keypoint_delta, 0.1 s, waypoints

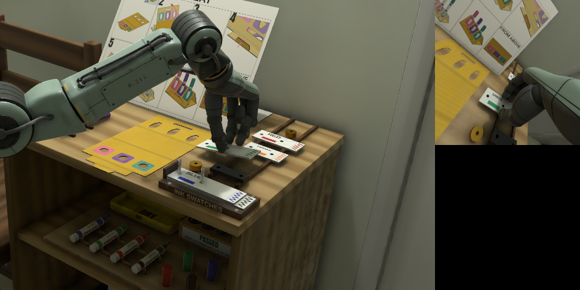R 65 490 1059, 11 99 -7, 56 0 83, 25, tips 20 34 148, 31 77 149, 8 80 150, -14 50 70. Camera 537, 4 43 90, 100 -9 0

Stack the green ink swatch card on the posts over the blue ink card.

R489462465507500512491500488t501506499i500500500m500497499r500501497
